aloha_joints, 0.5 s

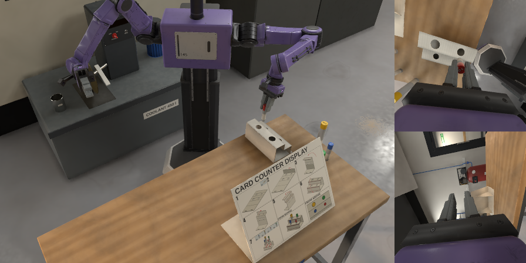R joints 150 7 -41 113 -99 106 -83, 554 -391 1220, 86 51 1, 1 -1 -100, 22. L joints 144 87 45 123 69 98 -39, 433 327 1072, 18 -17 -97, -71 -71 -1, 17. Torso joints 800. Base. Camera 1693 151 2127, -72 -7 -69, -8 100 -2
[2.516, 1.511, 0.787, 2.153, 1.212, 1.713, -0.685, 0.18, 2.626, 0.130, -0.714, 1.979, -1.733, 1.856, -1.455, 0.24, 0.800, 0.000, 0.000, 0.000]

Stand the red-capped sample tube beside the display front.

[2.530, 1.616, 0.774, 2.172, 1.125, 1.795, -0.797, 0.00, 2.628, 0.128, -0.714, 1.982, -1.731, 1.855, -1.455, 0.24, 0.800, 0.000, 0.000, 0.000]
